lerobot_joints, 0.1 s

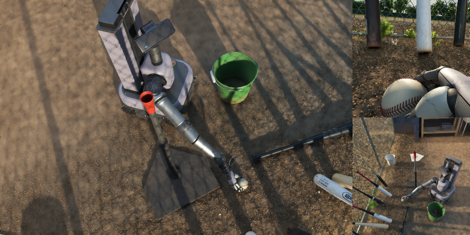R joints 68 31 61 21 -152 -17 159, 701 -442 40, 72 10 -69, 25 -96 11, 64, tips 12 2 106, 18 79 106, 3 80 105, -11 76 102. Torso joints 16. Camera 696 -1018 2029, -23 39 -89, 94 33 -10
{"j1.pos": 67.8, "j2.pos": 31.1, "j3.pos": 61.5, "j4.pos": 20.8, "j5.pos": -151.9, "j6.pos": -17.3, "j7.pos": 159.2, "grip.pos": 80, "thumb_x.pos": 12.0, "thumb_y.pos": 2.3, "thumb_z.pos": 106.3, "index_x.pos": 17.7, "index_y.pos": 78.8, "index_z.pos": 105.7, "middle_x.pos": 3.3, "middle_y.pos": 79.9, "middle_z.pos": 105.3, "ring_x.pos": -10.5, "ring_y.pos": 76.5, "ring_z.pos": 102.3, "t1.pos": 16.4}

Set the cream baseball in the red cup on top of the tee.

{"j1.pos": 68.3, "j2.pos": 31.7, "j3.pos": 61.4, "j4.pos": 22.0, "j5.pos": -152.6, "j6.pos": -17.8, "j7.pos": 159.8, "grip.pos": 61, "thumb_x.pos": 13.7, "thumb_y.pos": 34.1, "thumb_z.pos": 104.4, "index_x.pos": 16.9, "index_y.pos": 53.4, "index_z.pos": 104.3, "middle_x.pos": 4.0, "middle_y.pos": 67.5, "middle_z.pos": 104.3, "ring_x.pos": -10.5, "ring_y.pos": 71.5, "ring_z.pos": 102.3, "t1.pos": 16.5}
